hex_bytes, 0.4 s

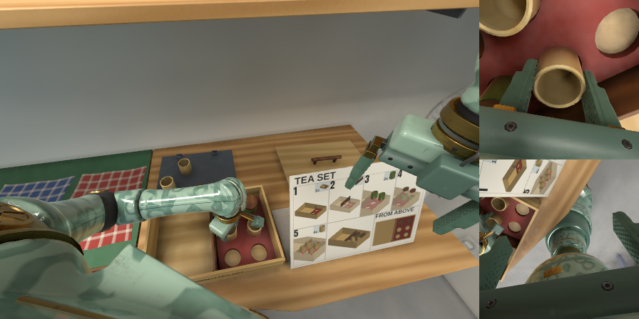R 231 251 143, -1 100 0, 80 1 -61, 110. L -32 595 233, -1 100 0, -55 -1 -83, 47. Base. Head 25 48. Camera 641, 0 74 67, 100 0 0

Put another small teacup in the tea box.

8008008008008008000008088088048008008006F7800800800800800
